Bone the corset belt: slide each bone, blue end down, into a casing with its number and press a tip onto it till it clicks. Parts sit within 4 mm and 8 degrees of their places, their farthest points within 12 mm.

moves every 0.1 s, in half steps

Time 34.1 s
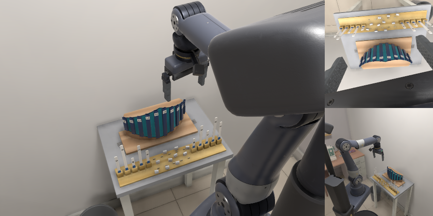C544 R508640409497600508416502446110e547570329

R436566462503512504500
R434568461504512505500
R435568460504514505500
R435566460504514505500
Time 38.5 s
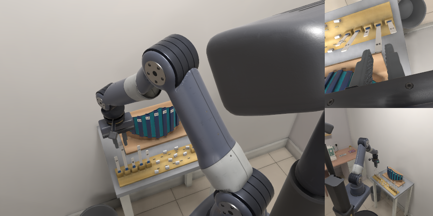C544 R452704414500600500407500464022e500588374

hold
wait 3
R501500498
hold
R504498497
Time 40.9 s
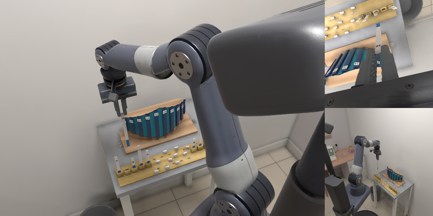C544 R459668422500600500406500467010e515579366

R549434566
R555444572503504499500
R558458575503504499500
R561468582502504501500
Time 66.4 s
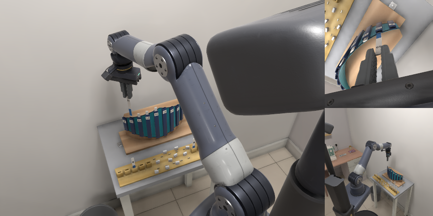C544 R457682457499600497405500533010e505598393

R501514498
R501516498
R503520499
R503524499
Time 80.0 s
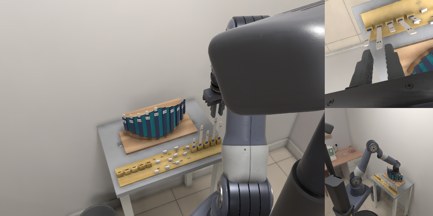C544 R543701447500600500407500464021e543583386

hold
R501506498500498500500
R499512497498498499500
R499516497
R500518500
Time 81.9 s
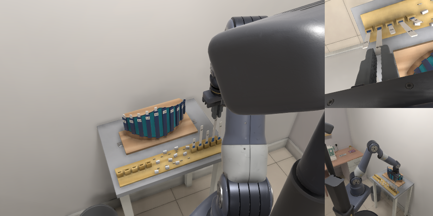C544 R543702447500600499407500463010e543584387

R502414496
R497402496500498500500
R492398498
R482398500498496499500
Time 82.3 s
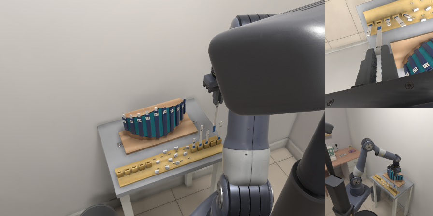C544 R543681447500600500407500462010e543578375

R473404504
R458410507500496500500
R444416512
R431428516498498499500
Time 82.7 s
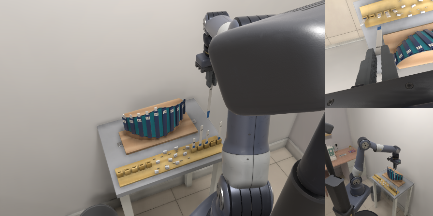C544 R534661448501600500408500460010e540575369

R423444518497496501500
R413460520
R407472523500498500500
R401486525500496500500
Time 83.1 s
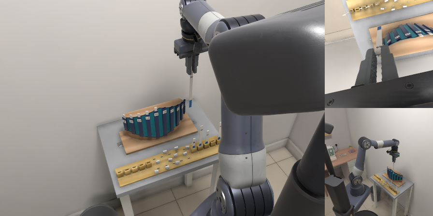C544 R515652453501600498409500458010e534577373

R404498524
R414508523500498500500
R424514521500496500500
R445516514
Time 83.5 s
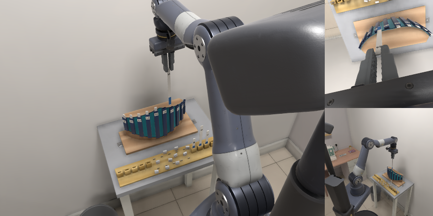C544 R496653458502600498410501456010e526582381

R469514507499498502500
R490506502
R498502499
hold
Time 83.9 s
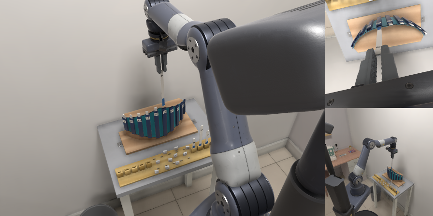C544 R491655459501600497411500455010e524584383

hold
hold
hold
R503498499
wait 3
R503504499500498500500
R503510499
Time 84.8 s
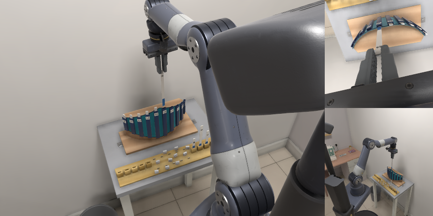C544 R492656459501600497411500454010e524584383

R503514499
R503516499
R503518499
R501522498
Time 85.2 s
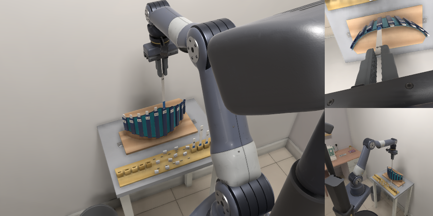C544 R492660459501600497411500454010e523584384

R501534498
R501548498
R501556498
R501558498
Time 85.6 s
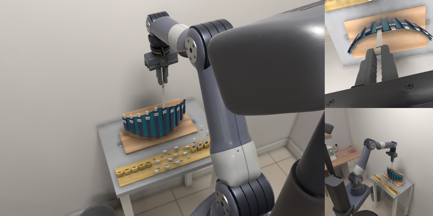C544 R492670459501600497411500454010e523585386

R501560498
R501558498
R501558498
R503560499
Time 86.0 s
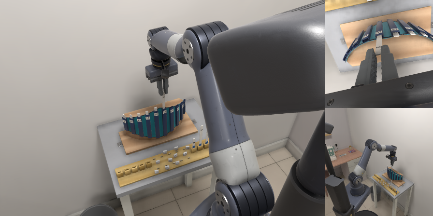C544 R492683459501600497411500454010e521588389

R503558499
R501558498
R501554498
R501550498
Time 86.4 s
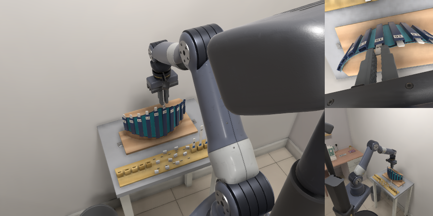C544 R492695459501600497411500454010e520592393

R500536500
R501522498
R501510498
hold
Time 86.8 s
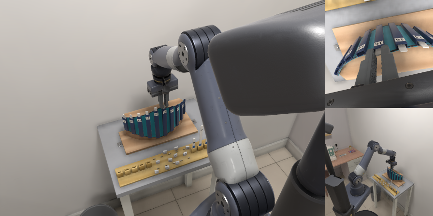C544 R492698459501600498411500454011e519593395

hold
hold
R503500499500500500511
R503496499
hold
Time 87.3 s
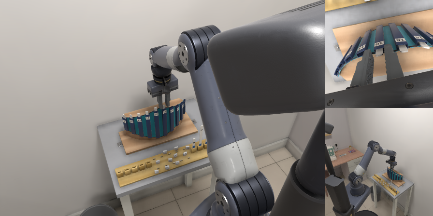C544 R492699459501600497411500454020e519594395

hold
hold
R500496500
R501486498
R504472497
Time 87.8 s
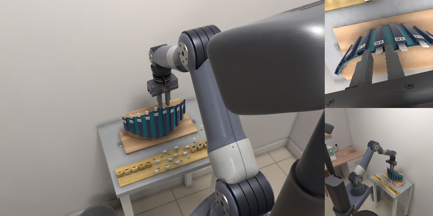C544 R492698459501600497411500454021e519593395

R519452490500502500500
R540440480
R564460468502504501500
R584496460502506501500
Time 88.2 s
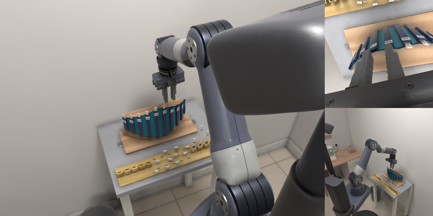C544 R498688456501600498411500455021e525586388

R590524457500506500500
R587540458500506500500
R584552460502506501500
R578556464503506499500
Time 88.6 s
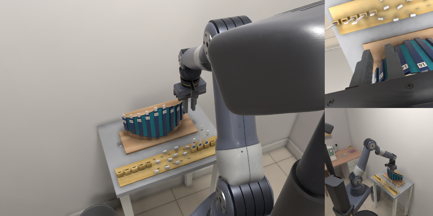C544 R516694448500600499409499460021e533582384

R564556468
R546550477500504500500
R525542486500504500500
R509532496
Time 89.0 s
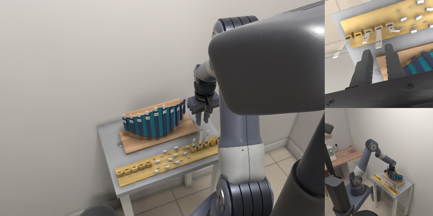C544 R529707442500600500407500463021e536584387

R501526498
R500520500
R501512498
hold
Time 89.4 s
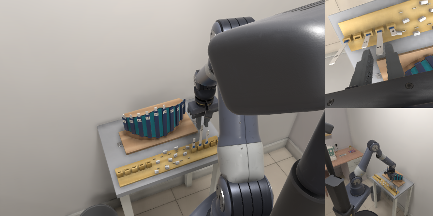C544 R529711442500600500407500463021e536586390

hold
hold
R500498500502502501479
hold
R501498498500500500500
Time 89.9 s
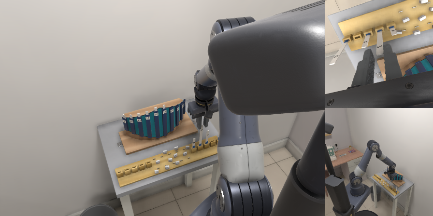C544 R529711442500600500407500464013e536586390

hold
hold
hold
R500490500
R500472500
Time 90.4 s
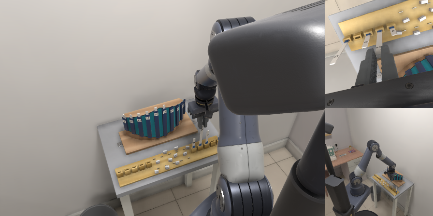C544 R529710442500600500407500463010e536586389

R498448499
R499430497500498500500
R488418505500494500500
R469410520498490499500
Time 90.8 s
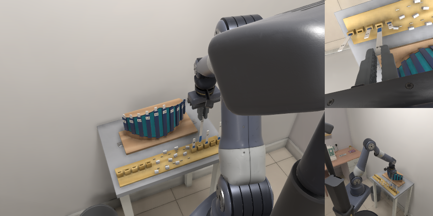C544 R528696442500600500408500462010e537580381

R451410533498486499500
R441416544498486499500
R436420550498484499500
R433428551498484499500
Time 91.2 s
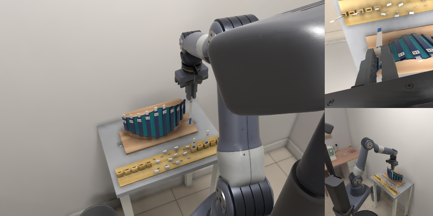C544 R516678451501600499412501452010e533580379

R433434551500484500500
R433442551499484502500
R444456543499484502500
R459476531498486499500
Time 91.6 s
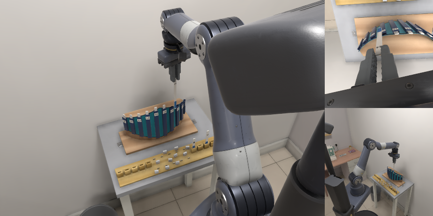C544 R502665461501600498419500442010e527584385

R479492514500490500500
R493498505500494500500
hold
hold
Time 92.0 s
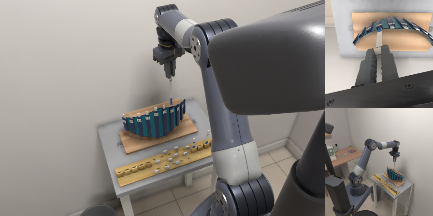C544 R499664464502600498422500438010e525586387

hold
R501504498502500501500
R500508500
R502512501503500499500
R503518499
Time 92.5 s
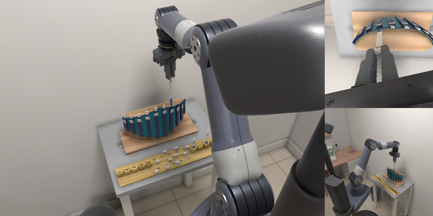C544 R499666464502600499422501438010e525586387

R501520498
R501522498
R501534498
R501548498
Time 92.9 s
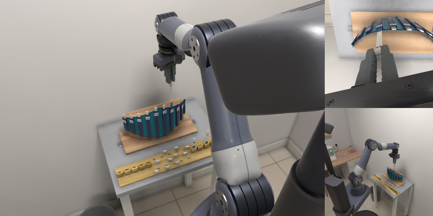C544 R499672464502600499422501438010e525587388

R501558498
R501562498
R502560501
R502560501
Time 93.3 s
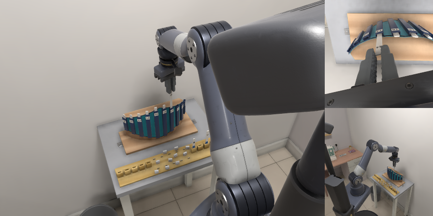C544 R499684464502600499422501438010e524590392

R501560498
R501560498
R501556498
R501552498
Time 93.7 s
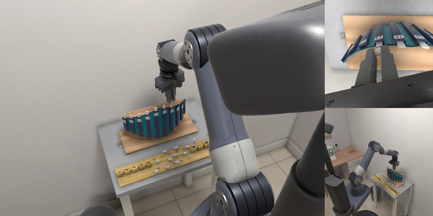C544 R499697464502600499422501438010e522594397

R501538498
R501524498
hold
hold
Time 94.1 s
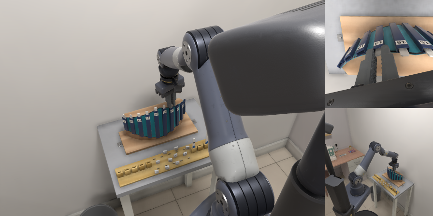C544 R499702464502600500422501438011e521596399

hold
R503502499500500500511
R503496499
hold
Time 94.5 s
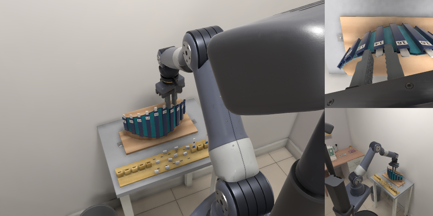C544 R499702464502600499422501438021e522596398

R500496500
hold
R501496498
R501484498
R504468497
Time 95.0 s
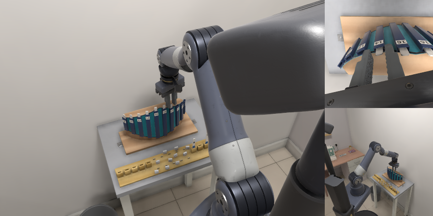C544 R499701464502600499422501438021e522595398

R519442494499504502500
R540426489499508502500
R568444481500510500500
R593476474500512500500
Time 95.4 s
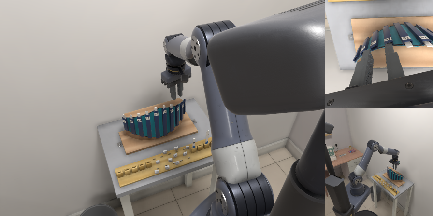C544 R507689462501600499419501442021e527588392

R602506474500514500500
R602526474502514501500
R596540476500514500500
R594550475500514500500
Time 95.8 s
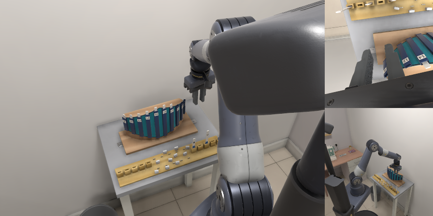C544 R529693457500600500413500450021e537585389

R589558476500512500500
R582562477500514500500
R566562482500514500500
R550560486502512501500
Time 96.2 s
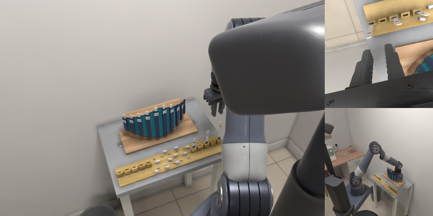C544 R546706452500600499409500459021e545588393

R527548492503508499500
R509534496501506498500
R501526498
R500520500
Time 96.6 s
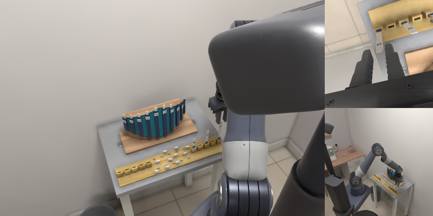C544 R550715451500600500407500464021e547591397

R500510500
hold
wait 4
R498500499
hold
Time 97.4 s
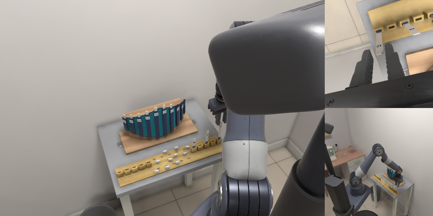C544 R550717452500600500407500464021e547592398

hold
hold
R499500497500500500479
hold
R500498500
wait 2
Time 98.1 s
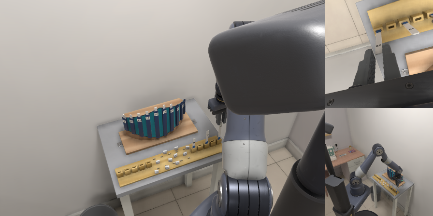C544 R550717452500600500407500464011e546592398

hold
hold
hold
R501490498
R501474498
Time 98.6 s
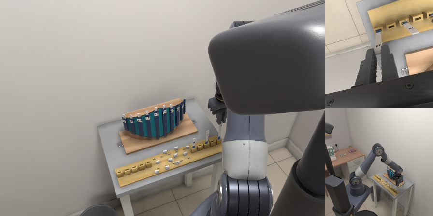C544 R550715452500600500407500464010e547592398

R499454497
R498438499
R485426503500494500500
R461420514500486500500
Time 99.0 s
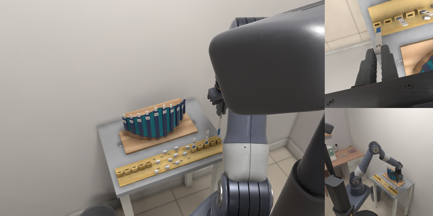C544 R548701452500600500408500461010e545586391

R441420523500480500500
R429428528501478503500
R424438533501478503500
R419442534500478500500
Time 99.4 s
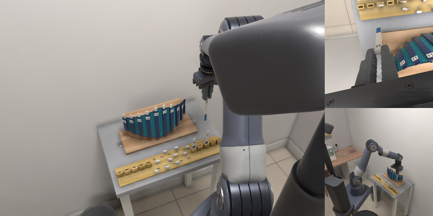C544 R532686459499600501416500446010e539583386

R416446535500478500500
R414448536502478501500
R418454536501478503500
R422460534501478503500
